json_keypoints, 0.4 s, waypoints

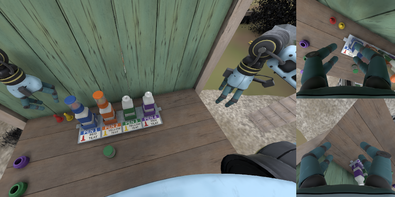R 345 -410 240, 0 1 -100, -73 68 0, 67, tips 19 -42 131, 19 42 131, -19 42 131, -19 -42 131. L 502 330 231, 6 -3 -100, 42 -91 6, 39, tips 18 28 131, 19 -28 131, -19 -28 131, -19 28 131. Base. Camera 126 -18 613, 60 -15 -79, -24 -97 0
{"right": {"points": [344.4, -410.7, 360.1, 376.6, -440.0, 240.0, 312.9, -380.1, 240.2], "thumb": [18.6, -41.8, 131.0], "index": [18.6, 41.8, 131.1], "middle": [-18.6, 41.8, 131.1], "ring": [-18.6, -41.9, 131.0]}, "left": {"points": [494.1, 333.9, 350.8, 514.2, 303.0, 232.8, 489.4, 356.9, 229.4], "thumb": [18.5, 27.9, 131.1], "index": [18.6, -27.8, 131.2], "middle": [-18.6, -27.5, 131.1], "ring": [-18.6, 28.1, 131.0]}, "base": [0.0, 0.0, 0.000]}

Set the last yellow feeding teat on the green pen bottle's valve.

{"right": {"points": [344.5, -410.8, 360.0, 376.8, -440.2, 239.8, 312.5, -379.8, 240.1], "thumb": [18.6, -42.5, 131.1], "index": [18.6, 42.2, 131.1], "middle": [-18.6, 42.2, 131.1], "ring": [-18.6, -42.2, 131.0]}, "left": {"points": [514.9, 352.4, 214.0, 554.0, 333.2, 98.3, 510.0, 372.4, 92.1], "thumb": [18.3, 27.4, 131.2], "index": [18.6, -27.9, 131.3], "middle": [-18.6, -27.4, 131.1], "ring": [-18.6, 28.2, 131.0]}, "base": [-0.2, 0.0, 0.000]}
